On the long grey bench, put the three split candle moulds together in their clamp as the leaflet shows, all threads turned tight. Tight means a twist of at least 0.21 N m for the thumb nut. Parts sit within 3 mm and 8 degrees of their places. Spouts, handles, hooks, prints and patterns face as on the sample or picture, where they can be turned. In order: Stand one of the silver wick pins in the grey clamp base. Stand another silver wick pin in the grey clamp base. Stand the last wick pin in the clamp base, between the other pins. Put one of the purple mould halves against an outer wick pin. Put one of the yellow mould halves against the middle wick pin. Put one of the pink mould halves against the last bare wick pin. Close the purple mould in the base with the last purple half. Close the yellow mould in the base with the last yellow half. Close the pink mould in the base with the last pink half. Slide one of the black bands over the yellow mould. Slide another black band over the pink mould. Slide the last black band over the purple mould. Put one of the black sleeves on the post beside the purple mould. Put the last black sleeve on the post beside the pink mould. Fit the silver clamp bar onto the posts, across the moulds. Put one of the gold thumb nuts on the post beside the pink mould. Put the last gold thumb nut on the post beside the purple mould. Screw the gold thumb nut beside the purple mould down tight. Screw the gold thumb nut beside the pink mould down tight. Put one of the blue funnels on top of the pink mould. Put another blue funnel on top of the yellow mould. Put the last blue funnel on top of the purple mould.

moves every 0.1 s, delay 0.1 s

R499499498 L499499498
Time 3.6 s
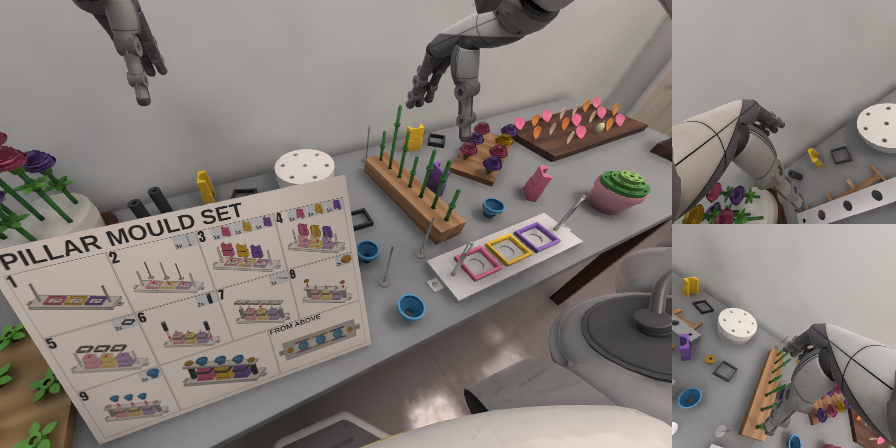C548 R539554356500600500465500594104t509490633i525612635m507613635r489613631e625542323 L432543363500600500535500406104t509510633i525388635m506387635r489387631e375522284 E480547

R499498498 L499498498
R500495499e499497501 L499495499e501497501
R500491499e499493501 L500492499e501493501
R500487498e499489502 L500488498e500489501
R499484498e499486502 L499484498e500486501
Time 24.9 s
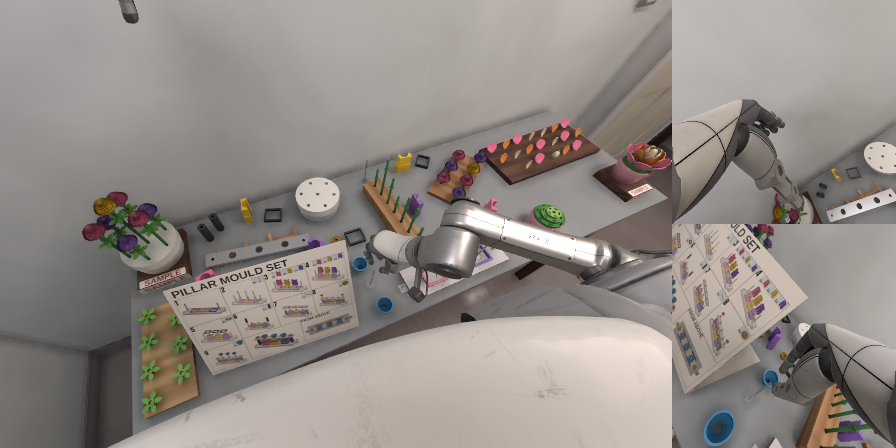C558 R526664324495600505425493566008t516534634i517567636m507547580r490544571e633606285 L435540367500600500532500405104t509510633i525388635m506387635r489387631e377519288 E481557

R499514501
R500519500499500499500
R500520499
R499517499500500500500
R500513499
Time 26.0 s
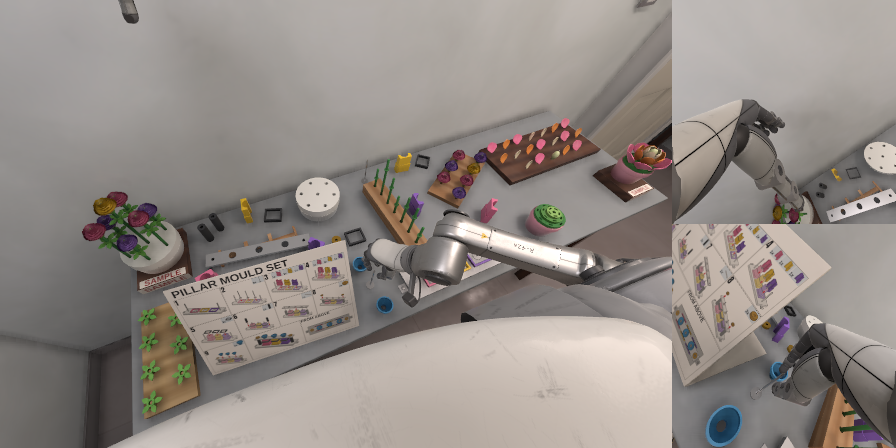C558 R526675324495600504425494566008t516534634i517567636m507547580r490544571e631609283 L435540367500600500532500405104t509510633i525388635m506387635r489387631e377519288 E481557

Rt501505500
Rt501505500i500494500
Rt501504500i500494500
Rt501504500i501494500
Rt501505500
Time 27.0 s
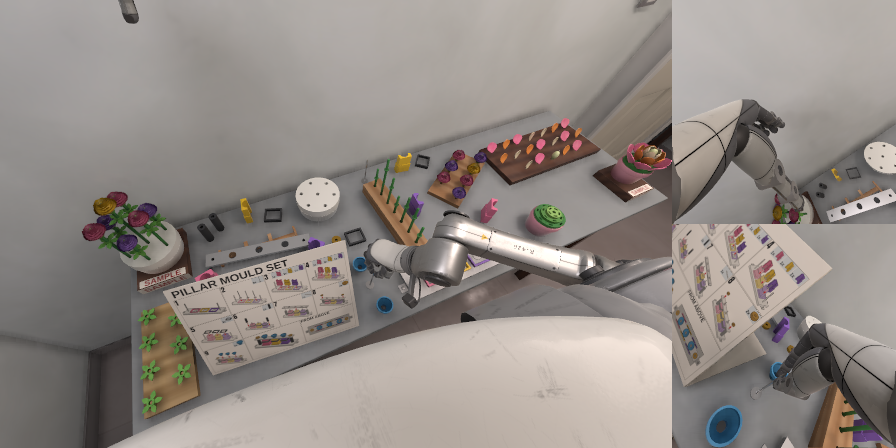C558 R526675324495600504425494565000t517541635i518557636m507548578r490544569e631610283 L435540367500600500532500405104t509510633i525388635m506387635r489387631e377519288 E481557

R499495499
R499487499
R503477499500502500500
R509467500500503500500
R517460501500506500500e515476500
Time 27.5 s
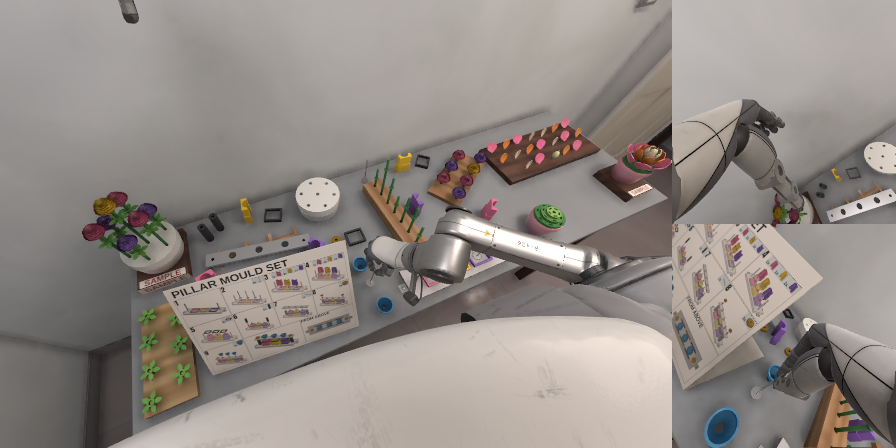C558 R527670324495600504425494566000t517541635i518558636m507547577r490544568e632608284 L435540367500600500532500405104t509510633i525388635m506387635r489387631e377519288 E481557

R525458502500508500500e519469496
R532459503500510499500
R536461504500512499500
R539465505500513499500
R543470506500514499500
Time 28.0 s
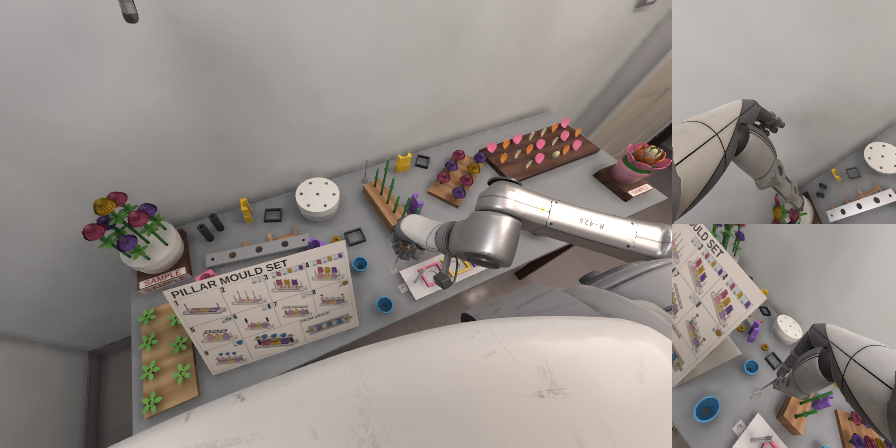C558 R541649326496600505437494577000t517541635i518558636m507547577r490544568e643588281 L435540366500600500532500405104t509510633i525388635m506387635r489387631e377519288 E481557

R546479506500515499500e516444480
R548490506500516499500e512457472
R544508505500515499500
R536528504500512499500
R526541503500508499500
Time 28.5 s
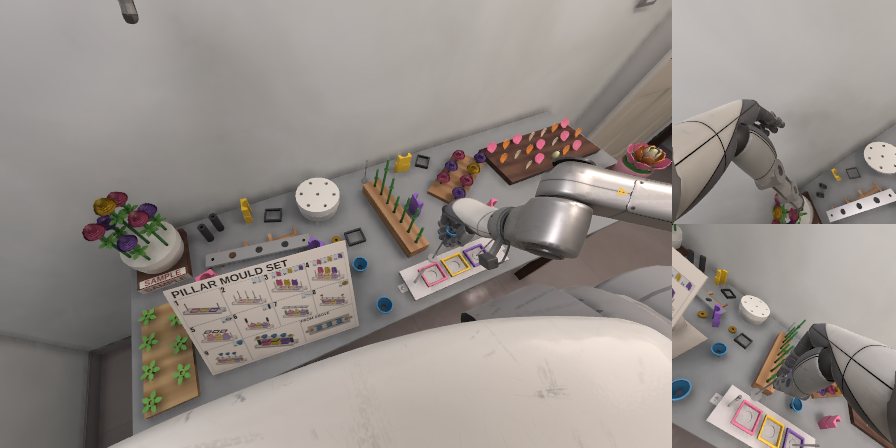C558 R565641330498600505459495591000t517541635i518558636m507547577r490544568e651563269 L435541367500600500532500405104t509510633i525388635m506387635r489387631e377519288 E481557

R515545502500505499500
R507538500
R502526499
R500516498
R500511498
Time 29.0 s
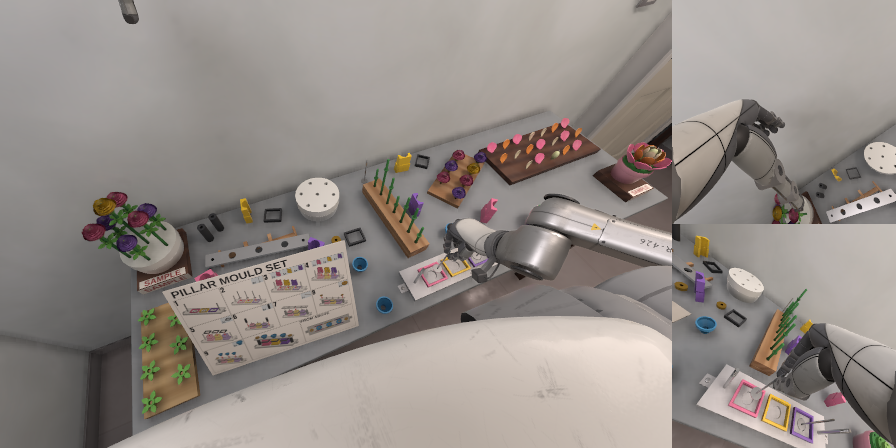C558 R572662331499600504467496594000t517541635i518558636m507547577r490544568e649577261 L435541367500600500532500405104t509510633i525388635m506387635r489387631e376519288 E481557

R500509498
R499509498
R500508499
R500507499
R499505499
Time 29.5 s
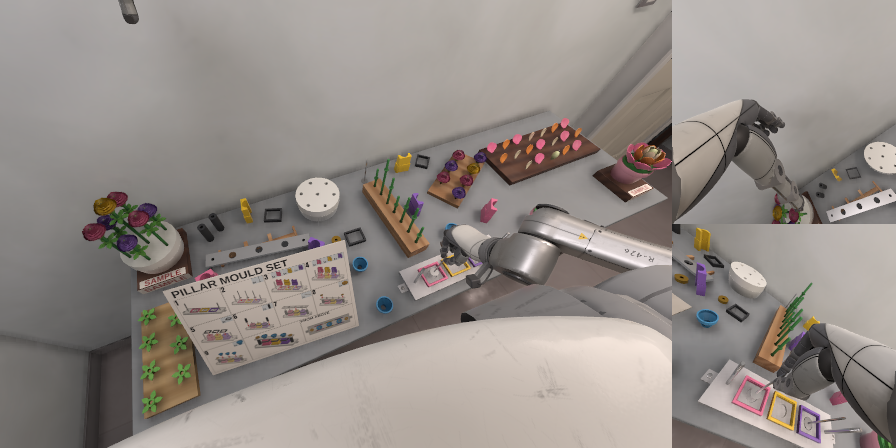C558 R573668331499600504467496594000t517541635i518558636m507547577r490544568e648582260 L435541367500600500532500405104t509510633i525388635m506387635r489387631e377519289 E481557

hold
hold
hold
R499501498
R499504498
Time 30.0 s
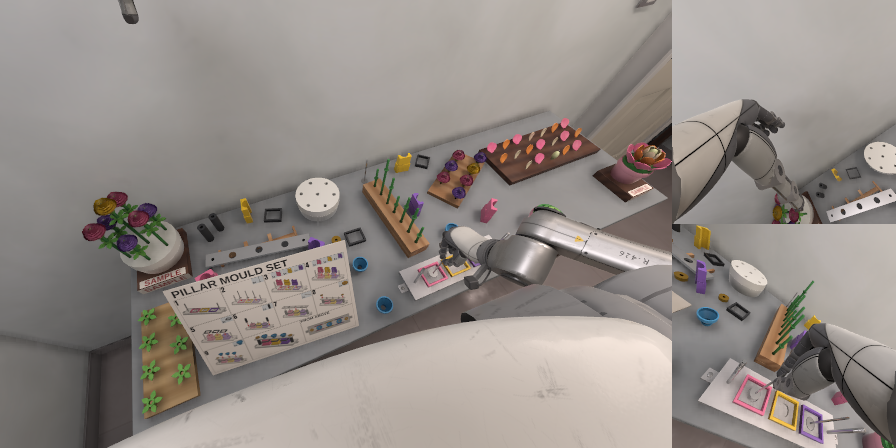C558 R573669331499600504467496594000t517541635i518558636m507547577r490544568e648583260 L435541367500600500532500405104t509510633i525388635m506387635r489387631e377519288 E481557

R499504498
R499503498
R499503498
R499503498
R499502499
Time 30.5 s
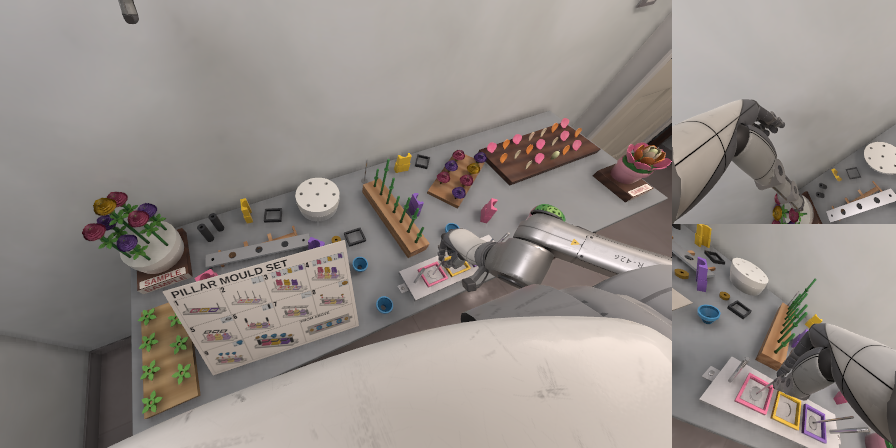C558 R572672331499600504467496594000t517541635i518558636m507547577r490544568e647585259 L435541367500600500532500405104t509510633i525388635m506387635r489387631e377519288 E481557

R499502499
hold
hold
R500499499
hold
hold
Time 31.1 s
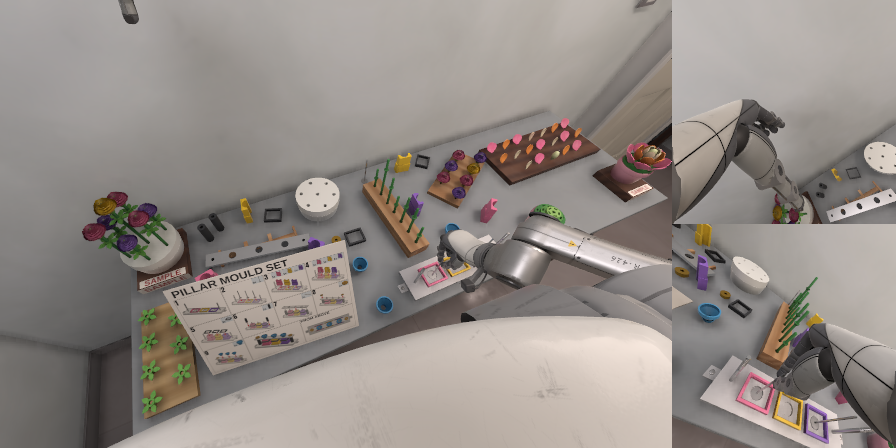C558 R572673331499600504467496594000t517541634i518558636m507547577r490544568e647586259 L435541367500600500532500405104t509510633i525388635m506387635r489387631e377519289 E481557

hold
Rt500502500i500499500
Rt500499500i500499500
Ri500501500
hold
Rt500499500i500502500
Rt500499500
Rt499495500i499505500
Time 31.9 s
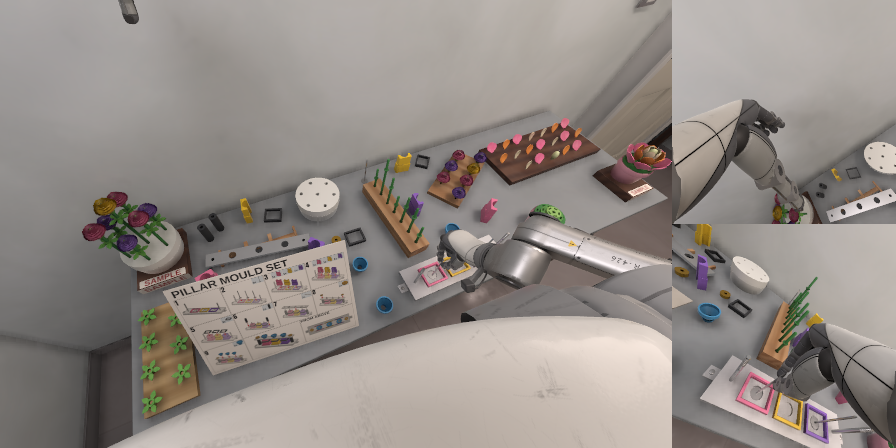C558 R572673331499600504467496594000t517539635i518560636m507547577r490544568e647586259 L435541367500600500532500405104t509510633i525388635m506387635r489387631e377519288 E481557

Rt499493500i499508500m500500502r500500502
Rt499495500
Rt500498500m500500502r500500502
Rm500500502
Rr500500501
hold
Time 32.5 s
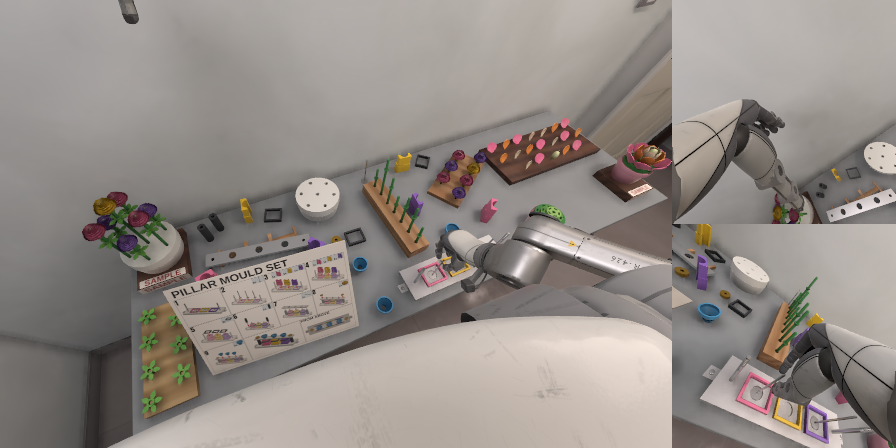C558 R572673331499600504467496594008t516533635i517567636m507547580r490543570e647586259 L435541367500600500532500405104t509510633i525388635m506387635r489387631e377519288 E481557

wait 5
R499496499
R499491499
R498482499
R496473500500501500500
R487469507500502500500
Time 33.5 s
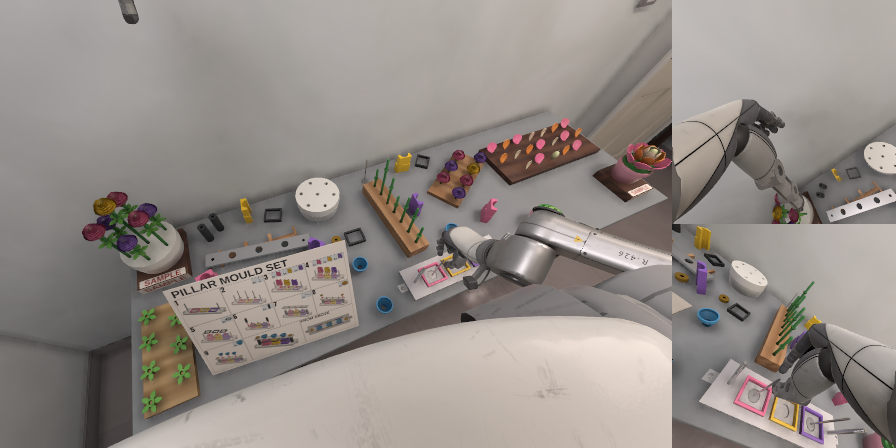C558 R572668331499600504467496594008t516533635i517568636m507548580r490543571e647584260 L435541367500600500532500405104t509510633i525388635m506387635r489387631e376519288 E481557

R472471517500504500500e492520523
R462475525500506500500e483539532
R459480529500506500500e475546539
R459483533500506500500e469546544
R461485535501507500500e464543547
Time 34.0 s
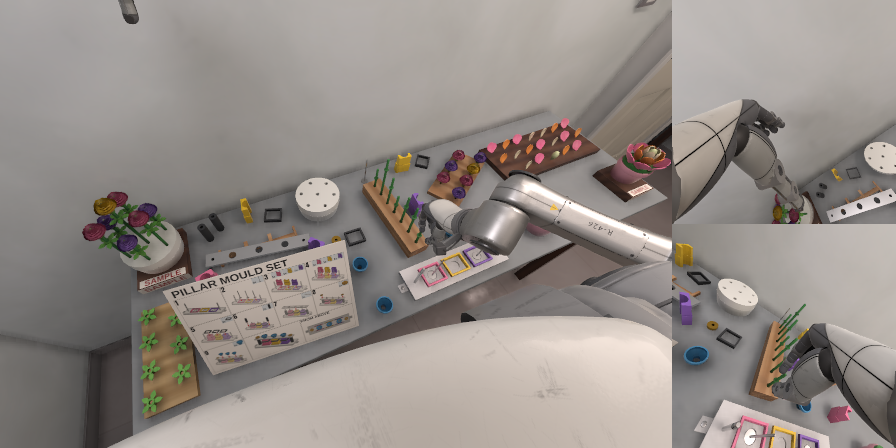C558 R556655343500600504476496597008t516533635i517568636m507548580r490543571e642595273 L435541367500600500532500405104t509510633i525388635m506387635r489387631e377519288 E481557

R463487537501507500500e461537548
R466489539501507500500e459530547
R468490542501507500500e458524545
R471492544501508500500e458518542
R475494546501508500500e459512539
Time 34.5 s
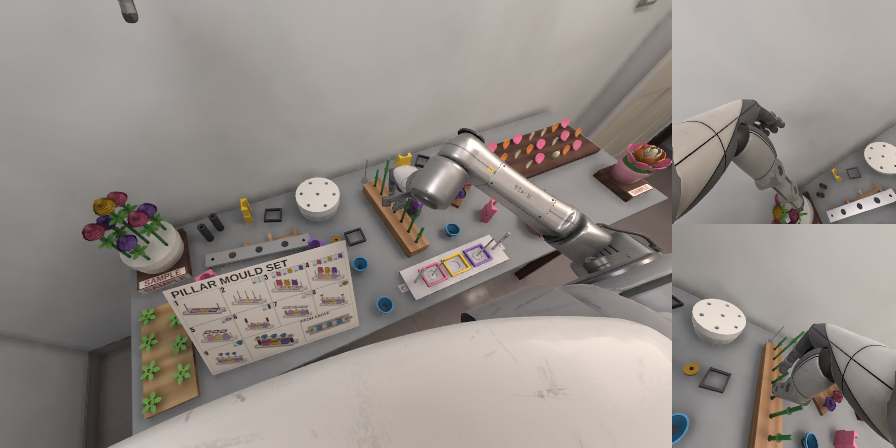C558 R538649365500600505489495599008t516534635i517568636m507548580r490543571e621613298 L435540366500600500532500405104t509510633i525388635m506387635r489387631e377519288 E481557

R479496548501508500500e462508536
R483498549501508500500e464504533
R486499550501507500500e470494534
R490502551501507500500e479479538
R494505552502507500500e485469540
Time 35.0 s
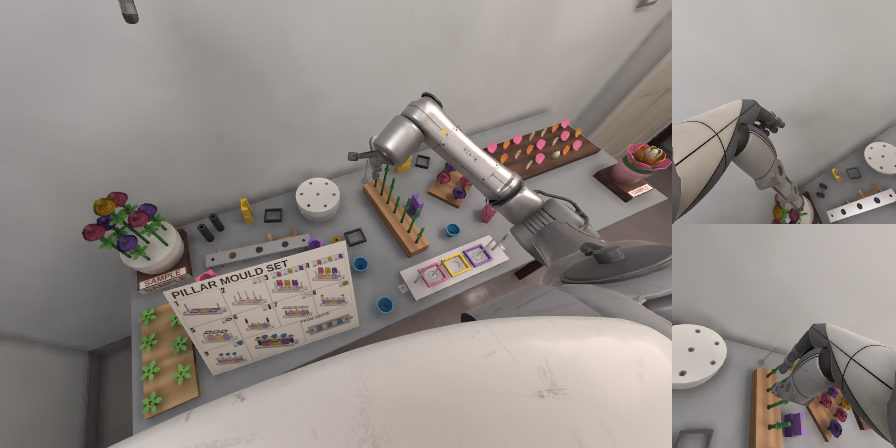C558 R527648392501600504504496600008t516534635i517568636m507548580r490543571e602616317 L435541366500600500532500405104t509510633i525388635m506387635r489387631e377519288 E481557

R498508552502508501500e484472535
R501512551501507501500e481475531
R504518546501506500500e480477527
R506524540502505500500e480482522
R505526528502504501500e483490514
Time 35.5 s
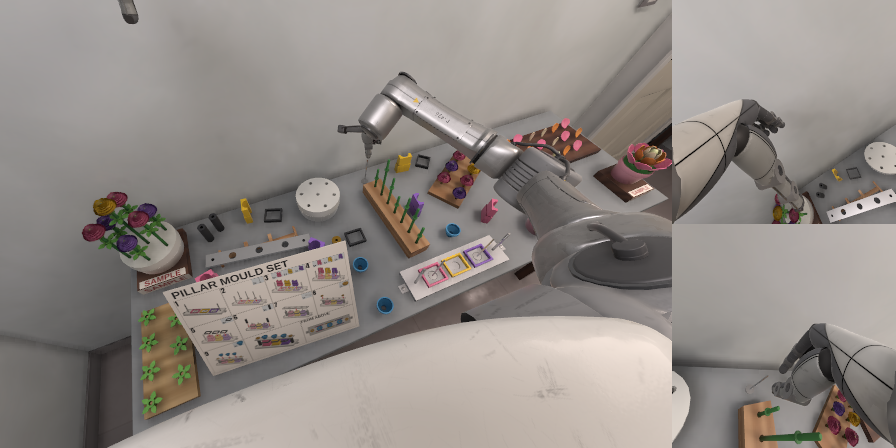C558 R527656419502600505516495599008t516534635i517568636m507548580r490543571e593601335 L435541366500600500532500405104t509510633i525388635m506387635r489387631e377519288 E481557

R504523514
R503515504
R502507499501500500500
R501501498
hold
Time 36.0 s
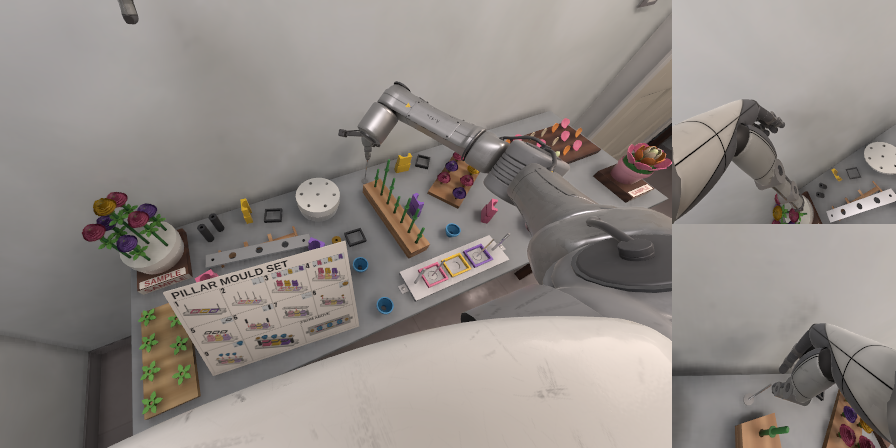C558 R528664425502600506519494598008t516534635i517568636m507548580r490543571e588599338 L435541366500600500532500405104t509510633i525388635m506387635r489387631e377519288 E481557

hold
R500506499501501500500e496499503
R501513498e495497504
R501517498e493501502
R500518498
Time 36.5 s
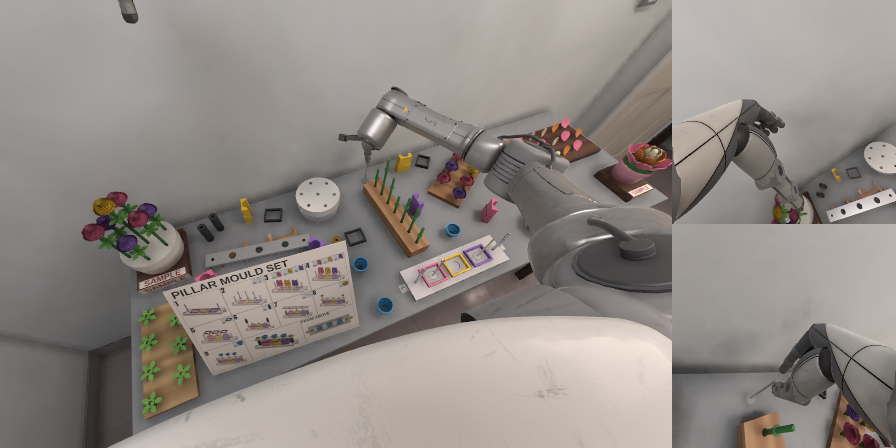C558 R528668425502600507519493598008t516534635i517568636m507548580r490543571e587599339 L435541366500600500532500405104t509510633i525388635m506387635r489387631e377519288 E481557

R500517498
R500513498
R500506498
hold
hold
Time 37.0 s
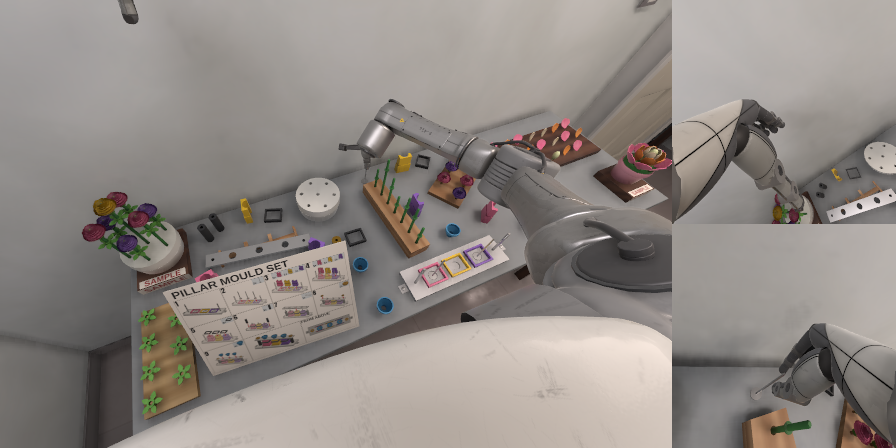C558 R528676425502600507519493598008t516534635i517568636m507548580r490543571e585601338 L435541366500600500532500405104t509510633i525388635m506387635r489387631e377519288 E481557

R500498499500500501500t500503500i500496500
R499498499t501506500i501493500
Ri501492500
Rt501506500i501492500
Rt501505500i501493499
Rt501505500
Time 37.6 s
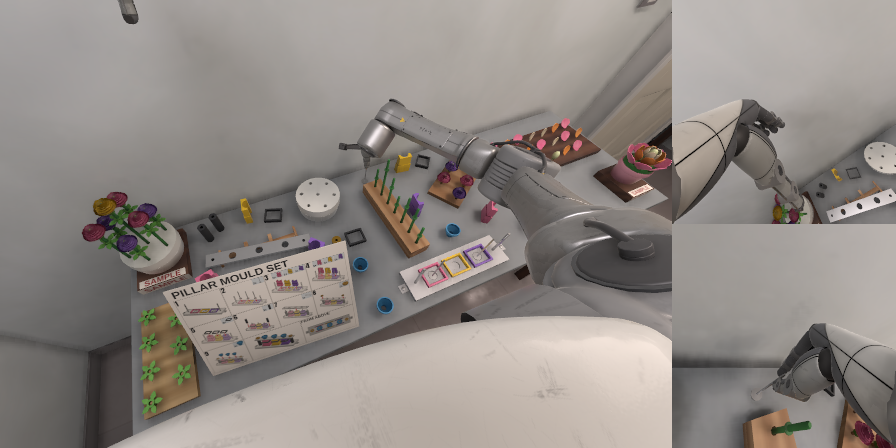C558 R528675425501600506519494598000t517539635i517560636m507548580r490543571e585601338 L435541366500600500532500405104t509510633i525388635m506387635r489387631e377519288 E481557

Rt500503499i500496499
Rt500503498i500495498m500499498r500500499
R500499499i501495498m500500497r500500498
Rm500500497r500500497
R500497499m500500497
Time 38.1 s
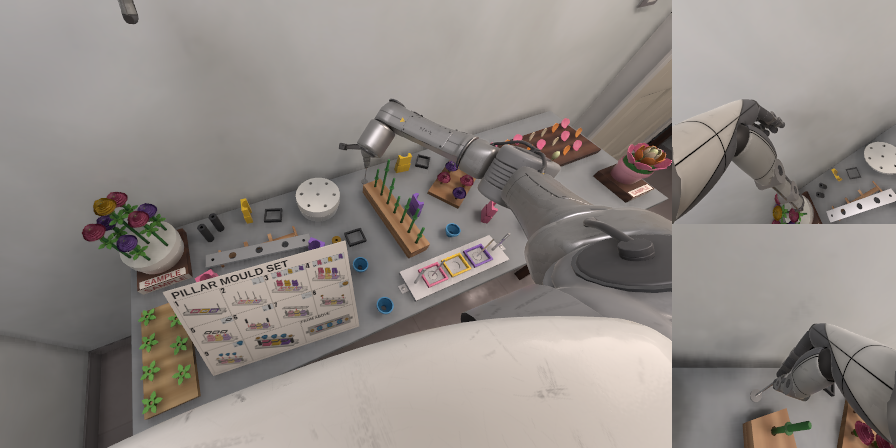C558 R528675425501600506519494598000t517540634i518557636m507547578r490544570e585601338 L435541366500600500532500405104t509510633i525388635m506387635r489387631e377519288 E481557

R500490498
R500481498
R505469498500501500500
R513460496500502500500
R527462492500505500500
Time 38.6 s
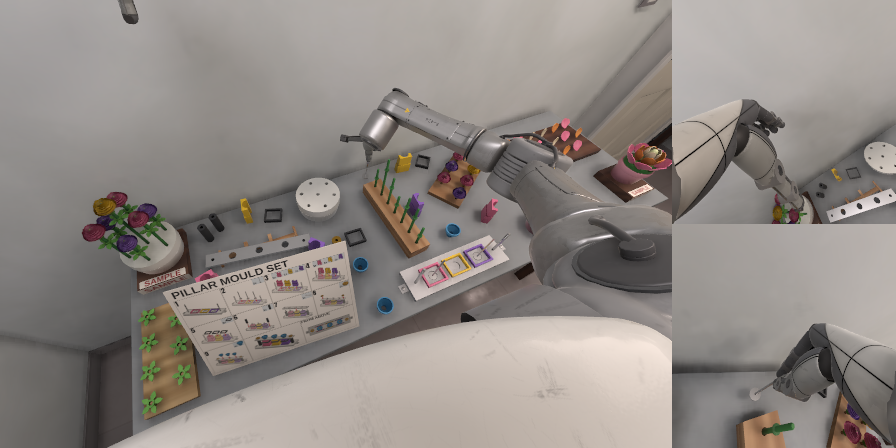C558 R530666424501600507520493598000t517540634i518557636m507547576r490543568e588598339 L435541366500600500532500405104t509510633i525388635m506387635r489387631e377519287 E481557

R541469488500507500500e532486491
R548476484499508500500e535488486
R551482480499509500500
R551486477499510500500
R549490474500511500500
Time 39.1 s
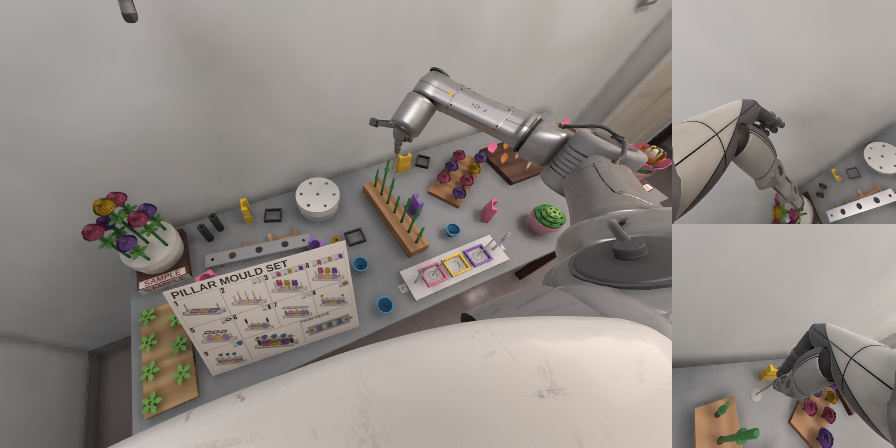C558 R552652417501600507534493594000t517540634i518557636m507547576r490543568e607589333 L435540366500600500532500405104t509510633i525388635m506387635r489387631e377519288 E481557

R547492470500511500500
R545494466499511500500
R542496462499511499500e528488475
R539498457499512499500
R534500454499512500500
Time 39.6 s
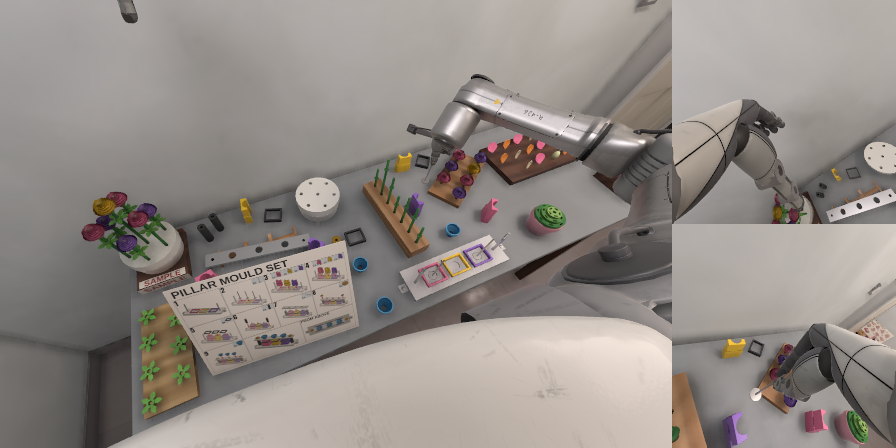C558 R576649400502600506552493585000t517540634i518557636m507547576r490543568e625580320 L435540366500600500532500405104t509510633i525388635m506387635r489387631e377519288 E481557

R529501451499512500500
R524503448499512500500
R520505446499512499500
R514506445499511499500e513494480
R510507444500511500500
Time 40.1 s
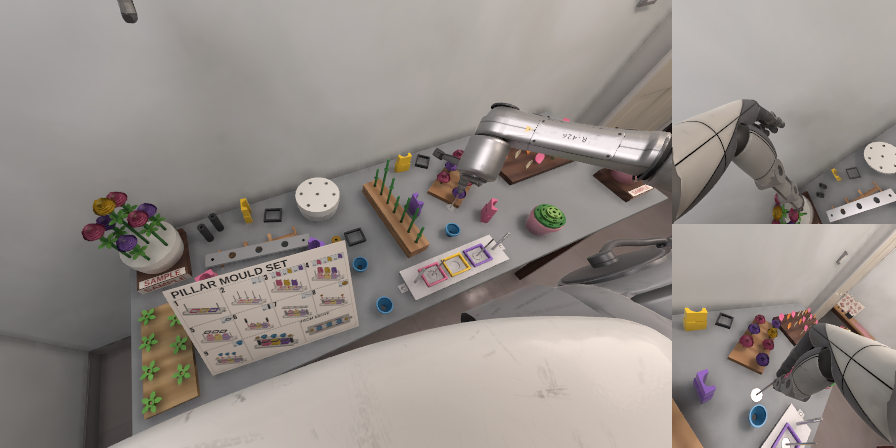C558 R590651374503600506569494572000t517540634i518557636m507547576r490543568e637571306 L435540366500600500532500405104t509510633i525388635m506387635r489387631e376519288 E481557

R506510443500511500500
R503512444499510500500
R500515447499509500500
R498517453499508499500
R497518466499505499500
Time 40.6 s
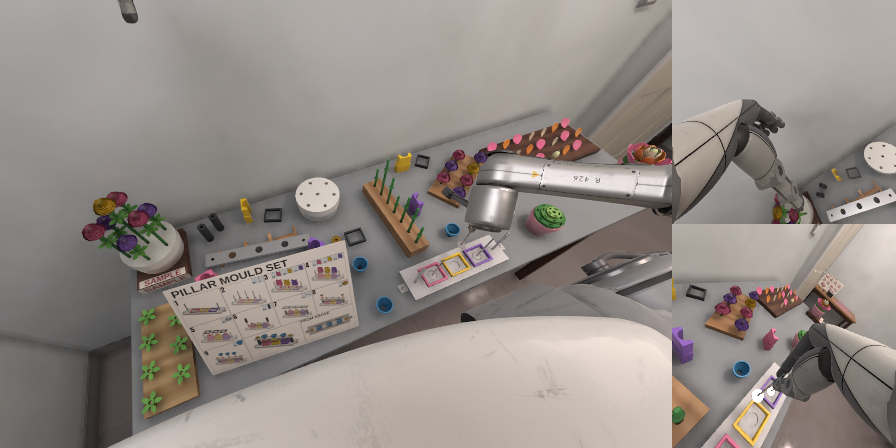C558 R592658345504600505581494559000t517540634i518557636m507547576r490543568e642571297 L435540366500600500532500405104t509510633i525388635m506387635r489387631e377519288 E481557

R498516480499503500500
R499513491
R500511497
R499510498
R499509498
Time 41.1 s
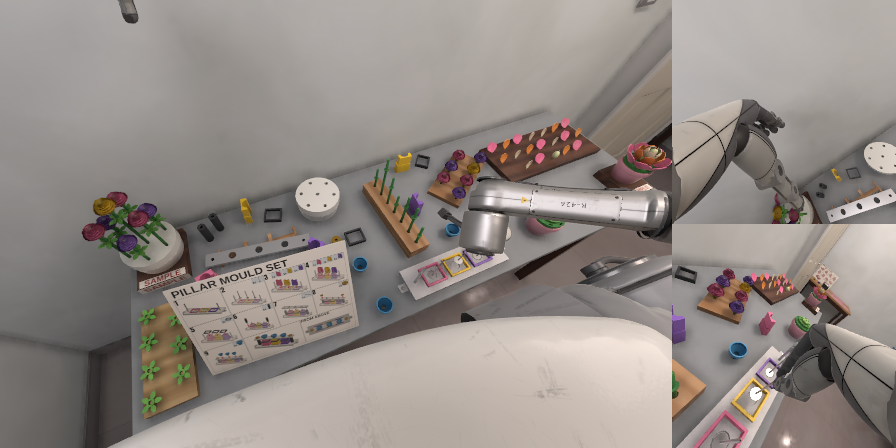C558 R592666338504600504583494555000t517540634i518557636m507547576r490543568e641579294 L435540366500600500532500405104t509510633i525388635m506387635r489387631e377519288 E481557

R499508499
R500507499
hold
R499500498
R499499498
